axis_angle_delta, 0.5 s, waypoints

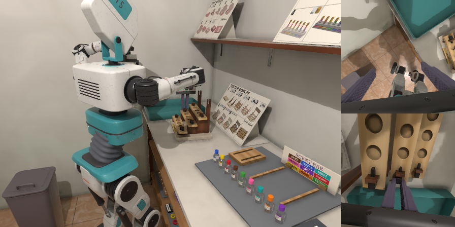R 606 -6 915, 13 16 -98, -75 67 1, 13. L 350 266 1116, 0 0 -100, 50 -86 0, 128. Base. Camera -506 -838 1407, 71 61 -36, 65 -76 -1

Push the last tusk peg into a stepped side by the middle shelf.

right position: -0.6 -0.7 -0.1; rotation: -0.38 0.91 0.14 0.2; gripper: 0.0
left position: 0.0 0.0 0.0
base: 0.0 0.0 0.0
